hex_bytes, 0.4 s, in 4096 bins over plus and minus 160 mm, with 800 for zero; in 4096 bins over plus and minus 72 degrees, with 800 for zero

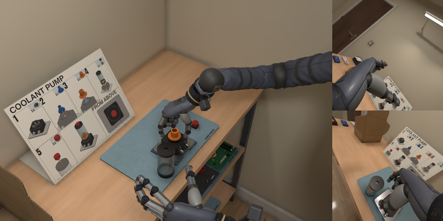R 29 849 808, -1 99 -17, -100 0 8, 39, tips 15 9 124, 15 84 125, 6 43 74, -10 40 66, -21 39 59. L 2 633 479, -41 -11 91, 89 19 42, 96, tips 15 12 123, 21 -106 124, 4 -106 125, -13 -107 122, -28 -104 102. Camera 1860, 0 68 74, 100 0 0

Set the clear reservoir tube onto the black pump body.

8F38097F6829768658956800800800800800800800800800800800800800800800800800800800800800000800800800800800800800800800800800800800800800
